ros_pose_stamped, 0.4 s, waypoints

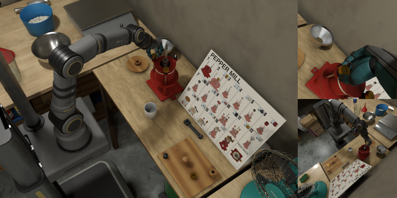R 524 106 197, -2 0 -100, 100 3 -2, 17, tips 10 25 104, 19 54 105, 3 55 106. Base. Camera -2 -683 1183, 31 49 -81, 84 -54 0
pose: {position: {x: 0.5239, y: 0.1057, z: 0.1973}, orientation: {x: -0.696, y: -0.718, z: 0.006, w: 0.008}}
gripper: {position: 0.0174}
thumb: {thumb_x: 0.0096, thumb_y: 0.0245, thumb_z: 0.1040}
index: {index_x: 0.0189, index_y: 0.0542, index_z: 0.1050}
middle: {middle_x: 0.0029, middle_y: 0.0548, middle_z: 0.1055}
base: {forward: 0.0000, left: 0.0000, turn_left: 0.000}

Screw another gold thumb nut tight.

pose: {position: {x: 0.5250, y: 0.1048, z: 0.1990}, orientation: {x: -0.783, y: -0.623, z: -0.001, w: -0.001}}
gripper: {position: 0.0020}
thumb: {thumb_x: 0.0149, thumb_y: 0.0418, thumb_z: 0.0981}
index: {index_x: 0.0172, index_y: 0.0428, index_z: 0.1010}
middle: {middle_x: 0.0033, middle_y: 0.0472, middle_z: 0.1029}
